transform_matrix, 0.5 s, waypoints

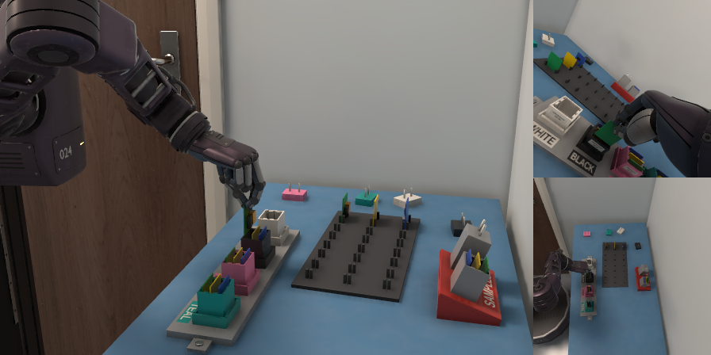R 442 -120 104, 22 -1 -97, 96 -15 22, 0, tips 13 35 103, 20 43 105, 5 43 105, -8 35 47, -18 35 43. Base. Camera 583 -953 400, -13 95 -29, 99 13 -2
matrix: 0.148 0.963 0.224 0.442 0.989 -0.149 -0.014 -0.120 0.020 0.223 -0.975 0.104; gripper: 0.000; thumb: 0.013 0.035 0.103; index: 0.020 0.043 0.105; middle: 0.005 0.043 0.105; ring: -0.008 0.035 0.047; little: -0.018 0.035 0.043
base: 0.000 0.000 0.000

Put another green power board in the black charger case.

matrix: 0.148 0.961 0.233 0.443 0.989 -0.148 -0.017 -0.120 0.018 0.233 -0.972 0.073; thumb: 0.019 0.070 0.078; index: 0.014 0.021 0.092; middle: 0.003 0.024 0.091; ring: -0.008 0.035 0.048
